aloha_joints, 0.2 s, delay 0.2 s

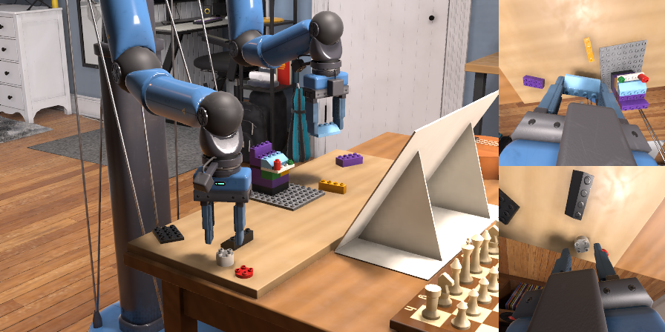R joints 17 10 80 0 -91 -138, 472 -341 72, 0 0 -100, 86 51 0, 44. L joints -17 -2 112 0 -110 -3, 392 118 163, 1 1 -100, -35 -94 -1, 63. Torso joints 756. Base. Camera 1198 -1174 561, -59 74 -31, 78 62 -1
[-0.303, -0.036, 1.957, -0.008, -1.923, -0.057, 0.67, 0.304, 0.183, 1.404, 0.002, -1.595, -2.409, 0.46, 0.756, 0.000, 0.000, 0.000]

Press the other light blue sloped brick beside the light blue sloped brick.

[-0.634, -0.054, 1.979, 0.000, -1.933, 0.601, 0.57, 0.304, 0.183, 1.404, 0.002, -1.595, -2.409, 0.46, 0.756, 0.000, 0.000, 0.000]
